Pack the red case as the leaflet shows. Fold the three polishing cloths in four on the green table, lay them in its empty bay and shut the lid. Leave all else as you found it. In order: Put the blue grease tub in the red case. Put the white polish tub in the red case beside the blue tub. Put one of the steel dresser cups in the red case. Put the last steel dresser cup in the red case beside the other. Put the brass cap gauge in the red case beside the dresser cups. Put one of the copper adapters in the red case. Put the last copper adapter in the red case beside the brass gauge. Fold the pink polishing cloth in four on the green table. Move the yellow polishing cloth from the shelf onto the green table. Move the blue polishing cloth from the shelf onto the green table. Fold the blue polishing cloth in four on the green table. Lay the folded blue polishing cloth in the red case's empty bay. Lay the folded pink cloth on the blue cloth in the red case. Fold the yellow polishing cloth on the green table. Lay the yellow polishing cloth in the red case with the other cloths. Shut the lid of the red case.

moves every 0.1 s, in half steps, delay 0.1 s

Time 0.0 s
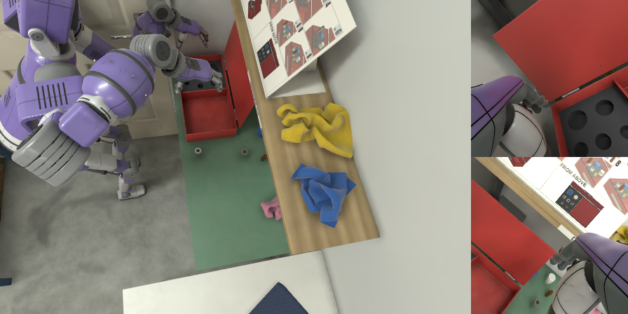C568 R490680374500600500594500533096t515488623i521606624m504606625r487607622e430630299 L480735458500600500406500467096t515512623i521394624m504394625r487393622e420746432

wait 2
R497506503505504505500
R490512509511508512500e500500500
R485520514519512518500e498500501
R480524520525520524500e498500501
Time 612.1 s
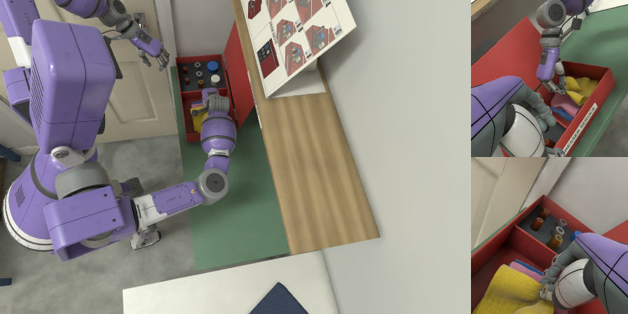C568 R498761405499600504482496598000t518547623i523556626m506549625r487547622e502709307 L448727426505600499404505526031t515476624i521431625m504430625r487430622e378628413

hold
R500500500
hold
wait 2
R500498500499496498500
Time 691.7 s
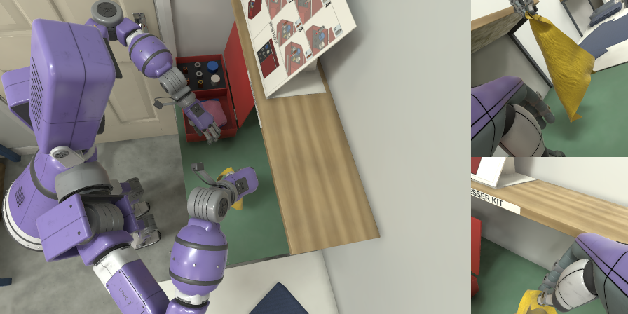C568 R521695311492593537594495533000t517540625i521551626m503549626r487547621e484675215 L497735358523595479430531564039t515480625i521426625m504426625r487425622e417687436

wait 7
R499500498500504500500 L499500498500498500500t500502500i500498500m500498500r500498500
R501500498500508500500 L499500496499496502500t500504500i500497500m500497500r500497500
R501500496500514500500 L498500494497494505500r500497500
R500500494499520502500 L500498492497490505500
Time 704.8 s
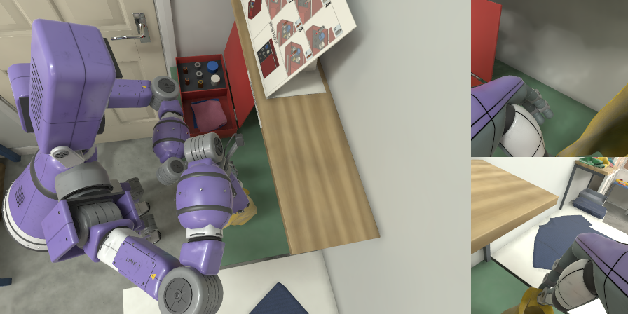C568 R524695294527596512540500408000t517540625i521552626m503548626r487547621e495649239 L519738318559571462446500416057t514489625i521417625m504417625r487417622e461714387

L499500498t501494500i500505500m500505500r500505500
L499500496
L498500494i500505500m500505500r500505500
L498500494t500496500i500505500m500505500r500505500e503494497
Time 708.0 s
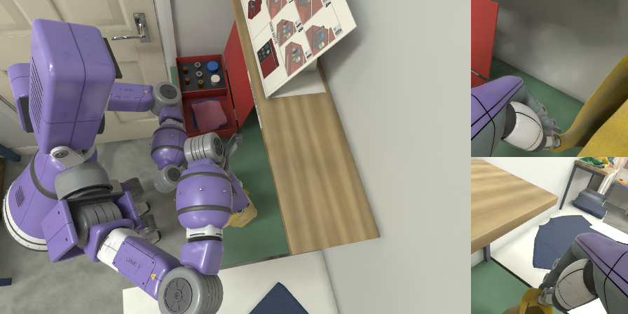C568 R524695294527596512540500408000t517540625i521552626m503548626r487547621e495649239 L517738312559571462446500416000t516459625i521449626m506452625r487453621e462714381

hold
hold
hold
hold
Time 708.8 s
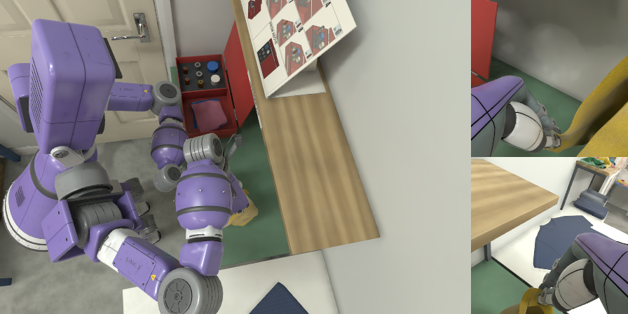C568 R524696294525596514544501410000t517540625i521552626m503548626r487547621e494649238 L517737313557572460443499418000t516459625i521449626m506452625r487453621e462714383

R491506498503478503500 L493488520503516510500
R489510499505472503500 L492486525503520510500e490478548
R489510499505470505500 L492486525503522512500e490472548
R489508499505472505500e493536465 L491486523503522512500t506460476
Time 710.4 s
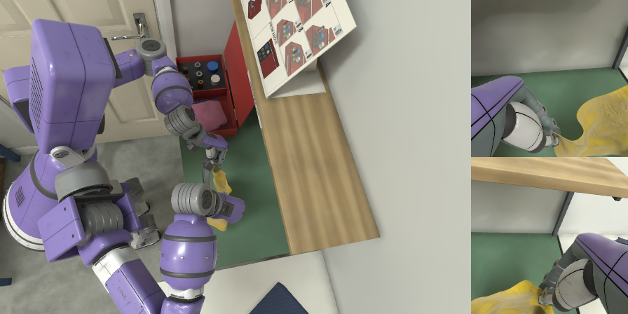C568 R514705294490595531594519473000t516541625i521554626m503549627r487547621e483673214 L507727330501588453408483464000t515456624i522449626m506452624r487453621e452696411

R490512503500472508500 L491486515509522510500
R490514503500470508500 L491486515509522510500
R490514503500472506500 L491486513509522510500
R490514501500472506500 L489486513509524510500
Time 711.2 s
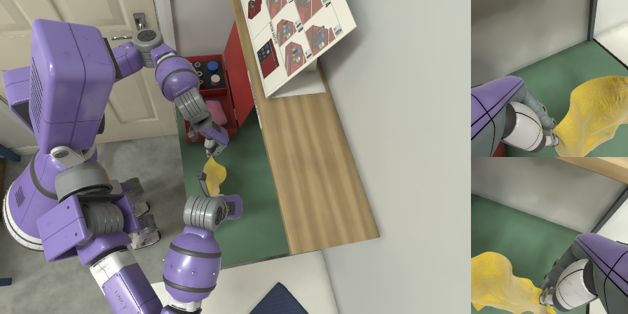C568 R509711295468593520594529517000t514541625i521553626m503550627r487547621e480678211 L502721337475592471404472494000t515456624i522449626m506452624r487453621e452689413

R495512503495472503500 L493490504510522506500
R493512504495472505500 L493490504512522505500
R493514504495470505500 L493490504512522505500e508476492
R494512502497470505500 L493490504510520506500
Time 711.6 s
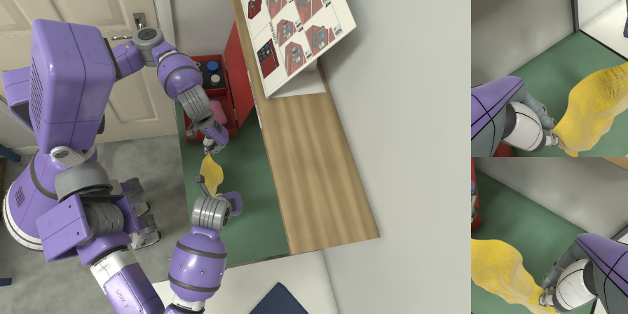C568 R507713295462592508587533536000t515541625i521553626m503551627r487547621e481678212 L500719338468593484405468507000t515456624i522449626m506452625r487453621e453685411

R494512502497472505500 L493490504510520506500
R495512503495474503500 L495490503510520506500
R495512503495474503500 L495492503510520506500
R494508502497480503500 L495494503507514504500
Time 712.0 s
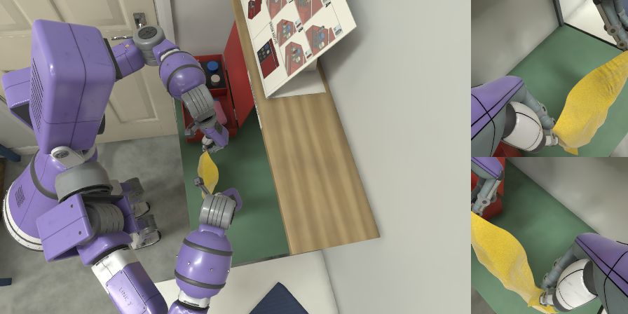C568 R506716296458591498578537551000t514541625i521553626m503551627r487547621e483678213 L498717340462593495409464518000t515456624i522449626m506452625r487453621e455682409

R496504501499488502500 L496496501505508503500
L498498501502504501500
R500500500500498500500
hold
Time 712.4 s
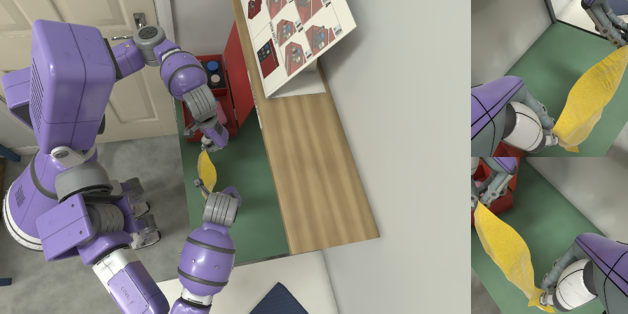C568 R506716296458591496575538554000t514541625i521553626m503551627r487547621e484677214 L498716340462592497409463520000t515456624i522449626m506452625r487453621e455681408

hold
hold
hold
hold
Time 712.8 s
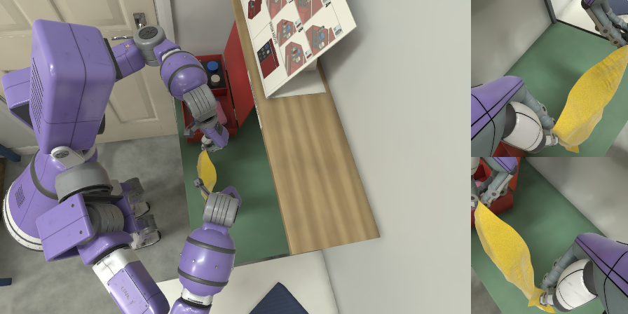C568 R506716296458591496575538554000t514541625i521553626m503551627r487547621e484677214 L498716340462592497409463520000t515456624i522449626m506452625r487453621e455681408

hold
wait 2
R493502498 L494500500502500501500
R486504495498500501500 L485502500
R481510492497500503500 L479506499502498501500
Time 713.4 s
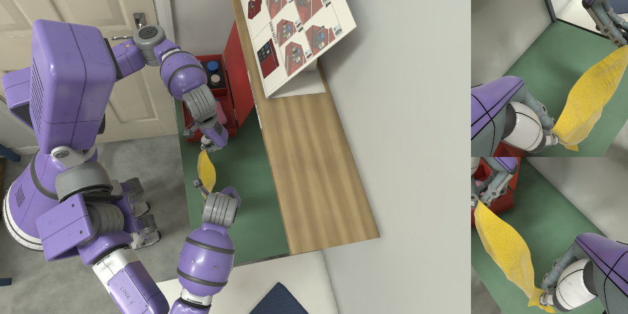C568 R504716295458591495575538554000t514541625i521553626m503551627r487547621e483678213 L497717340461592498409462519000t515455624i522449626m506452625r487453621e455681409

R481514492 L479512499503496503500
R495522495 L494520502502498501500
R510528497501498498500 L511528503501498498500
R525528502503498495500 L526528506499500496500
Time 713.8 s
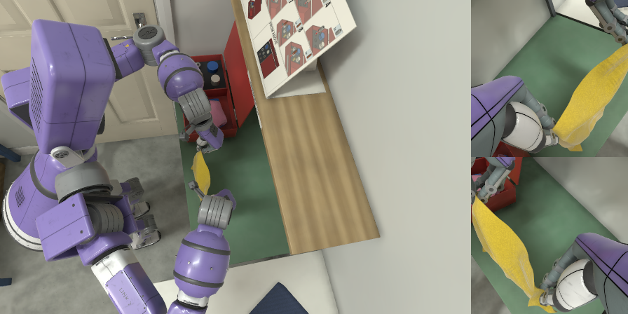C568 R504722294458591495575538554000t514541625i521553626m503551627r487547621e482679212 L496721340461592499409462517000t515455624i522449626m506452625r487453621e455683409

R536524505505500495500 L535524507498500494500
R543520507506500492500 L541520508499500490500
R543516507506500492500 L544516509499500488500
R543512507506500492500 L544514509497500490500
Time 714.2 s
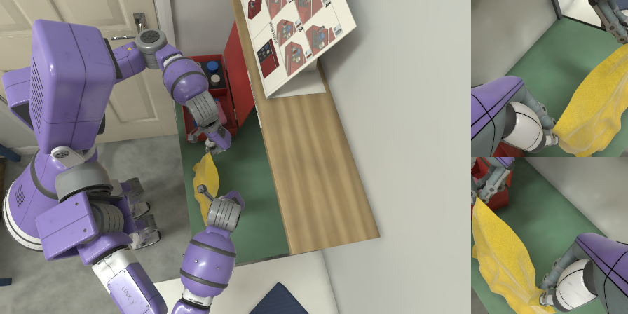C568 R512725295462592498576533555000t514541625i521552626m503551627r487547621e483680213 L504725342467594498407468517000t515455624i522449626m506452625r487453621e455686409

R543512507506500490500 L544514509497500490500
R545514507508500490500 L543514507499500488500
R543516507508500490500 L541516508499500488500e501504498
R539520506506502490500 L539520508497500488500
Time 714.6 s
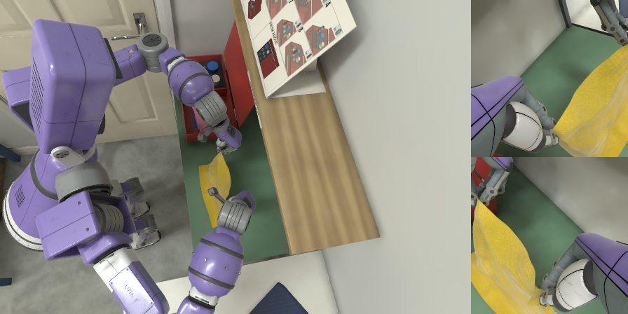C568 R521729297468595502578525557000t514541625i521552626m503551627r487547621e485681214 L514728343474596496405475518000t515456624i522449626m506452625r487453621e456688408

R539524506508502490500 L537524509497500488500
R535530507508500490500 L535530507499500488500
R534530505508500490500 L534530505498500486500
R534530504508500490500 L533530508498500486500
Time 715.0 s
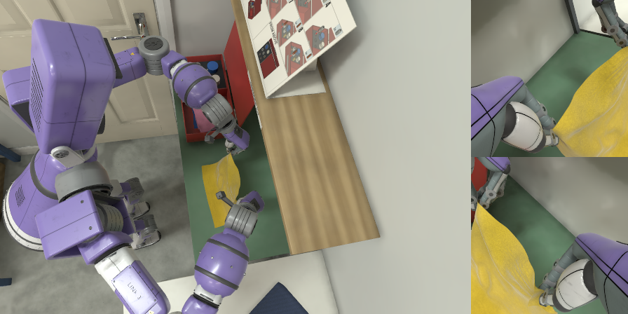C568 R531735299475597508580516558000t514541625i521552626m503550627r487547621e486682215 L523735345484599495403485518000t515456624i522449626m506452625r487453621e456692407

R534532504509500487500 L533532508498500486500
R533532506507500488500e505502503 L533532508497500488500
R534532505508500490500e508500508 L533532506497500488500
R534532505508500490500 L533534506499500488500
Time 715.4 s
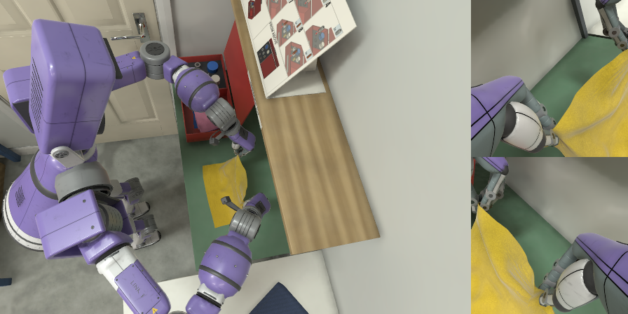C568 R539742300483598513581506558000t514541625i521552626m503550627r487547621e487683216 L530742346492599493402494519000t515456624i522449626m506452625r487453621e456697407

R532536504506500492500 L533536506499500488500
R530536505506500492500 L533534506497500490500
R532534504506500492500 L531534506497500490500
R532534504504500493500 L531534506497500490500
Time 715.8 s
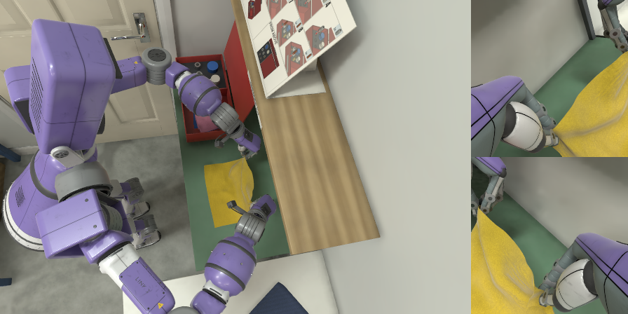C568 R545749301488598517581500559000t514540625i521552626m503550627r487547621e489685218 L537749347498600492402500519000t515456624i522449626m506452625r487453621e456702405

R533536506504502493500 L533536506498498492500
R531536506506502492500 L533534506500500492500
R532536504506500492500 L531538506499500490500
R532536504506500492500 L531538506499500490500e503516487
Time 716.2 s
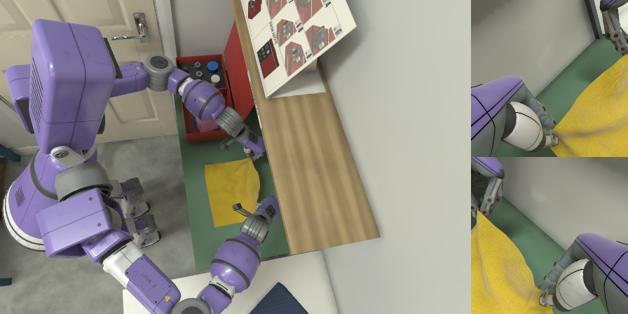C568 R553758302493598521581493558000t514540625i521552626m503550627r487547621e493687222 L545758349505599491402507519000t515456624i522449626m506452625r487453621e456707401

R530536505504500493500 L529538507498500492500
R528536505504500493500 L528534505498500492500
R526532504504500493500 L526532506498498492500
R519526501503500495500e510504514 L519524503498500492500
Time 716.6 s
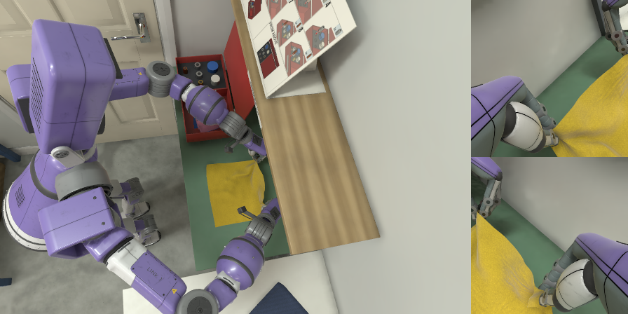C568 R558764303497597523580488558000t514540625i521552626m503550627r487547621e496690226 L550764350510599489402512518000t515456624i522449626m506452625r487453621e458710397

R513518501503500497500 L513518503
R507506502
R502504499499502498500
L500500500499498498500
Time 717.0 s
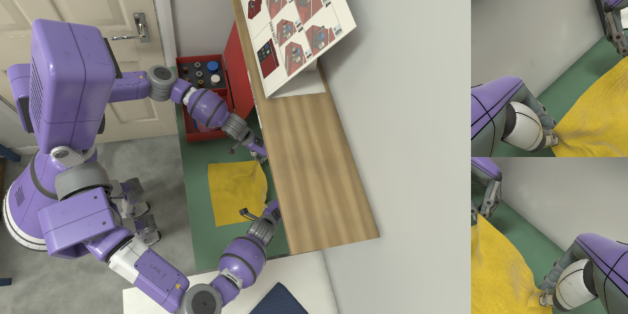C568 R560767303499597524581486558000t514540625i521552626m503550627r487547621e497690227 L552766350512599489403514518000t515456624i522449626m506452625r487453621e458712396

hold
hold
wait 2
R496494499 L494496500
R491488498502500499500 L489490497499496498500
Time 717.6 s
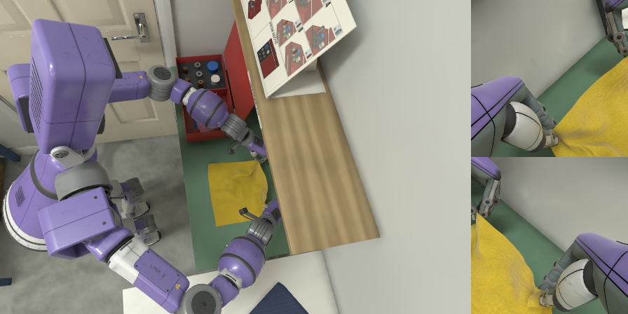C568 R560766303499597524581486557000t514540625i521552626m503550627r487547621e497690227 L552766350512599489403514518000t515456624i522449626m506452625r487453621e457712397

R483482496503502497500 L481482497501492498500
R476478496 L474478494499492498500
R472474495503502497500 L469474494499492496500
R470472495503502495500 L467476494499490496500
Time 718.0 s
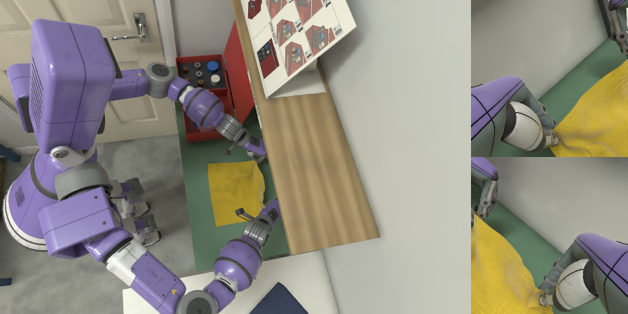C568 R556762303501597526581484556000t514540625i521552626m503550627r487547621e493690222 L547762349515598489402516513000t515456624i522449626m506452625r487453621e454713401

R467478492503502495500 L466480495499492496500
R465482493505502495500 L461484492500496494500
R463488493505500495500 L459488492500498492500e476506527
R461490494507500494500 L459490492500500492500
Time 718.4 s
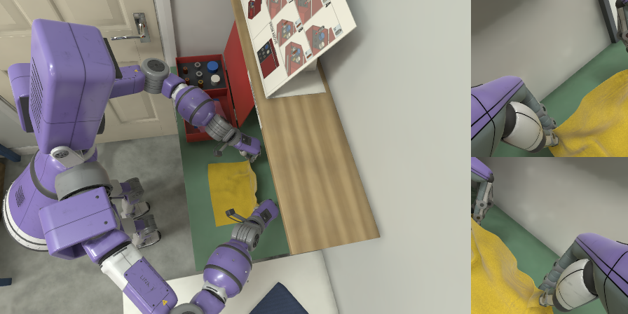C568 R548757301506596529581478555000t514540625i521552626m503550627r487547621e486690216 L538758348521597490403521508000t515456624i522449626m506452625r487453621e449714406

R463492493506500492500 L459490492500500492500
R463494491506500492500 L459494492497500490500
R461500492506500492500 L457500495497500490500
R461506492508500490500 L459506494499500488500
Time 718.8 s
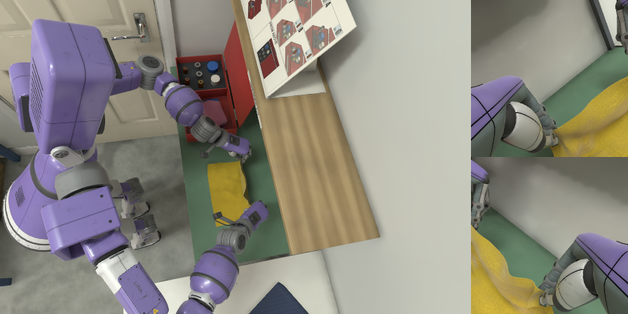C568 R540756300512594533580471553000t514540625i521552626m503550627r487547621e480690211 L530756346528596489404528507000t515456624i522449626m506452624r487453621e443718411

R463512493507500488500 L459510492500500485500
R463516491507500488500 L457516493498500486500
R463516493509500487500 L459518492498500486500e461530510
R463518493509500487500 L461518492498500486500
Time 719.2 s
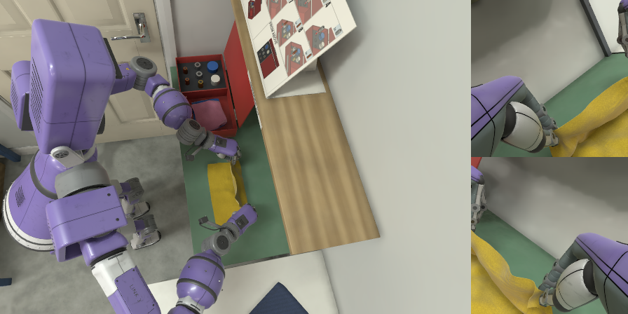C568 R533759298519591537577463551000t514540625i521552626m503550627r487547621e476690208 L522758345536593489407537507000t515456624i522449626m506452624r487453621e435725413

R465522493509500487500 L461522494500500484500
R467524494509500487500 L464526495500500484500
R469528494509498487500 L466530495498500484500
R472526495509498487500 L469528494498500486500
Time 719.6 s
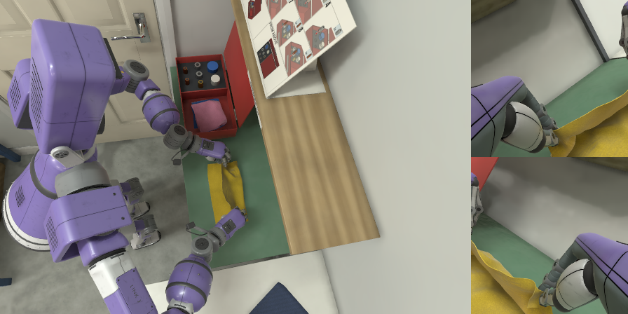C568 R525764297528585544573451548000t514540625i521552626m503550627r487547621e474691207 L514764344548587488413549507000t515456624i522449626m506452624r487453621e425733414

R478520495508500490500 L478522495499500490500
R485512500506500492500 L487512497500502492500
R494506500 L494506500
hold
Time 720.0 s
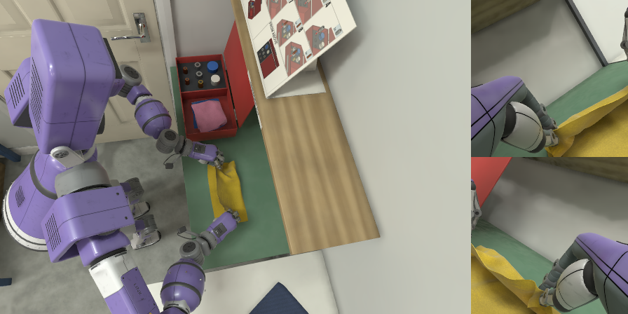C568 R522767297533582547569445546000t514540625i521551626m503550627r487547621e475693208 L510767343553584487416554507000t514456624i522449626m506452624r487453621e420737413

hold
L500500500
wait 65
R498502501 L498502501
L496504501499500498500
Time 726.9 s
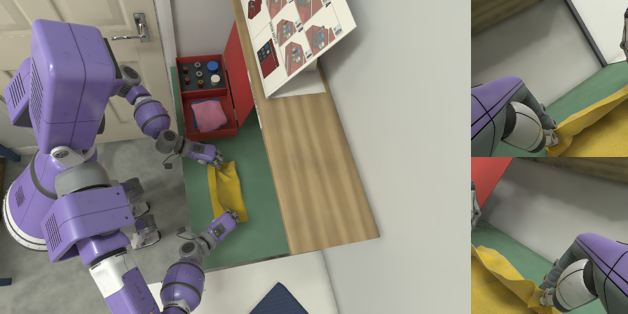C568 R522767297533582547569445546000t514540625i521552626m503550627r487547621e475693208 L510767343553584487416554507000t514456624i522449626m506452624r487453621e420737413

R496502499 L494508500499498496500
R493502498501500498500 L491510498498498494500
R491504496 L489512497498500494500
R491504498501500498500 L489510499498500494500
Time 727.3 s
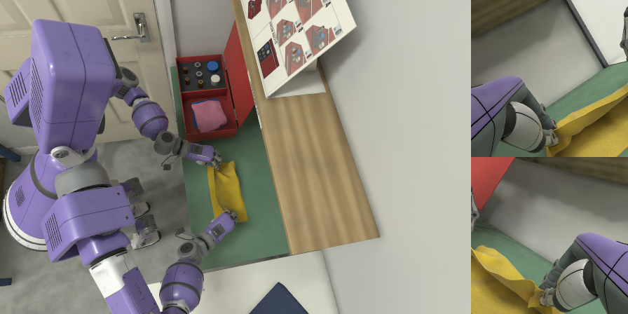C568 R520768296534581548569444546000t514540625i521552626m503550627r487547621e475693208 L508769343556582487418557506000t514456624i522449626m506452624r487453621e417739412

R494504500501502498500 L492508500
R496502499501502498500 L496504499499500498500e498500501
R498502499
L500502500
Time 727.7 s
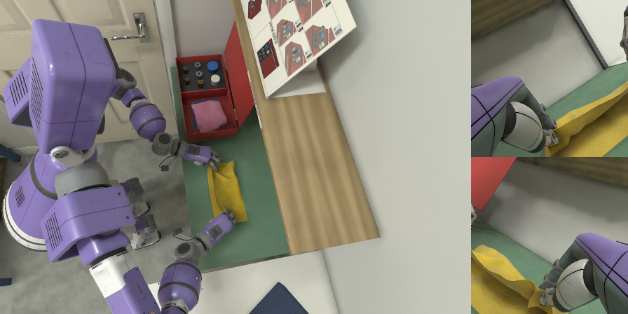C568 R519768296535580548569443545000t514540625i521552626m503550627r487547621e475693208 L507770343558581487419559506000t514456624i522449626m506452624r487453621e415740412

hold
hold
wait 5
Rt505535481i498481490m502490493r500503501 Lt505468482i497520490m499507495r500497501
Rt503513493i499498497m501504498r499512501 Lt502490494i499502498m499495500r500491501
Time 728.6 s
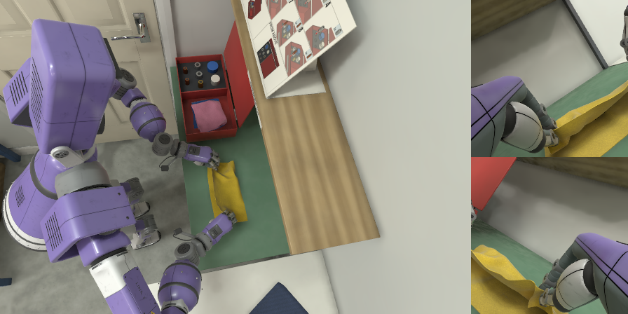C568 R519768296535580548568443545000t514540625i521551626m504550627r487548621e475693208 L507770343558581487419559506000t514456624i522449626m505453624r487452621e415740412

Rt501490499i500516501m500516499r499517501 Lt501512500i500489500m499485501r500481502
Rt500484500i500516500r500517500 Lt501519501i499484501m500487501r500486500
Rt500481501i500515500m499514500r501511499 Lt501522502i499485499m500487501r501492499
Rt500490501i500506500m500506500r501506499 Lt500511501i499492499m500490501r500496499
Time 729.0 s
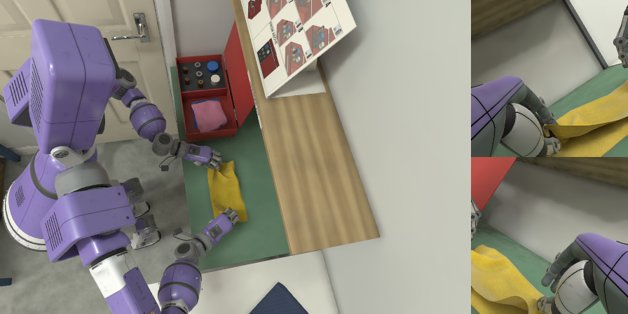C568 R519768296535580548568443545025t515527624i521568626m504566626r487567622e475693208 L507770343558581487419559506020t515471624i521434626m504438624r487436622e415740412

Rt500497500i500501500 Lt500502500i500498499m500494501
Li500501500r500498500
Rt500501500
Lm500501500
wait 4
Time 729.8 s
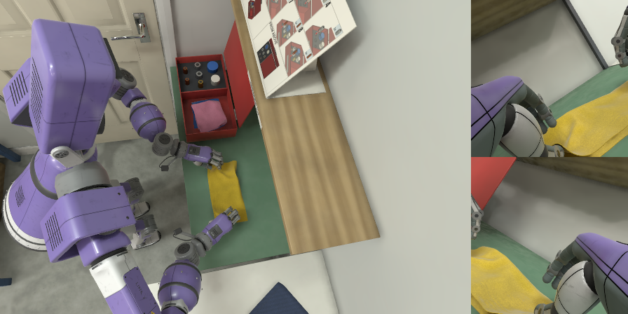C568 R519768296535580548568443545029t515525624i521569626m504569625r488569621e475693208 L507770343558581487419559506025t515473624i521433625m504433625r488433622e415740412

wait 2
R495498497500498500500 L496498501
R492496492499498502500 L490494501
R483494484499496502500 L480492501501502502500
R478492479499494502500 L475490500501504504500
R480492478497492503500 L475486500503506505500
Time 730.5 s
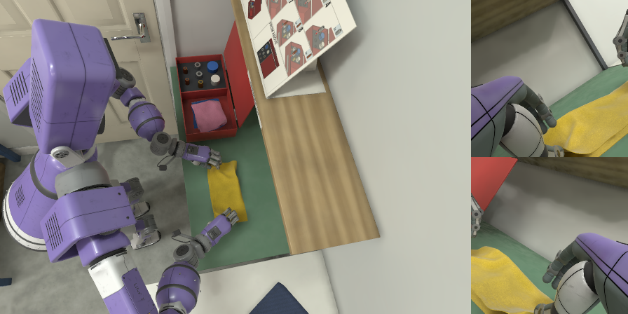C568 R517767293533581548568444547029t515525624i521569626m504569625r488569621e472690206 L504769343557581486419558507025t515473624i521433625m504433625r488433622e413739414

R484488479495490505500 L477484500504508507500
R494482485491486506500e466478482 L484480500504512509500e501486512
R504478493489484507500 L493478498507516511500e524456529
R512474497487480507500 L499474498508520514500e542438535
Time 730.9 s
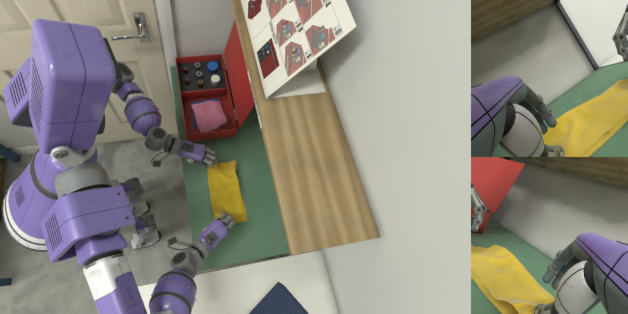C568 R514764290526584547566449556029t515525624i521569626m504569625r488569621e466685203 L500765342551585485416553514025t515473624i521433625m504433625r488433622e415734418

R514474496486480508500 L504472499508520516500e543438530
R512478499489484507500 L503480497507516513500e532456519
R512482497491488504500e490500494 L503482497506514509500
R514490492488494503500e484514494 L501486498504512509500e514482505
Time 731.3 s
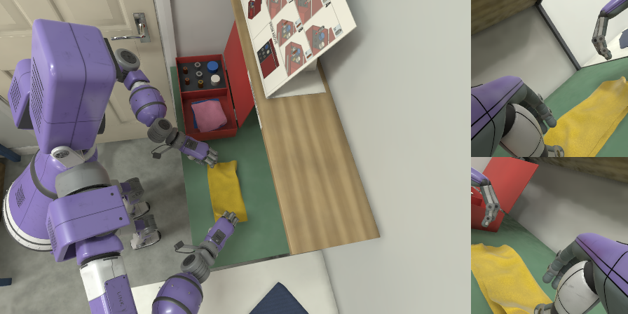C568 R516759289516589542560458568029t515525624i521569626m504569625r488569621e463683201 L500760342541590484415544529025t515473624i521433625m504433625r488433622e422723423

R512488497491492504500e477528491 L501486498504510509500e519466508
R507480504493486506500e491518496 L501482498506512509500e528450511
R509476504493482506500e506504500 L503478497507516511500
R511480501493484506500 L503482497507516511500
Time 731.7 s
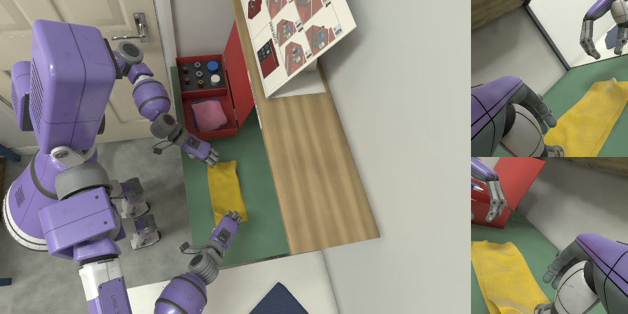C568 R518756288509593537555465575029t515525624i521569626m504569625r488569621e461687201 L500757342533593485415537538025t515473624i521433625m504433625r488433622e427714425

R509484502493490504500 L501486498504510509500
R504492501494494502500 L502492499502506506500
R502498499498498501500 L500498500501502502500
L500500500
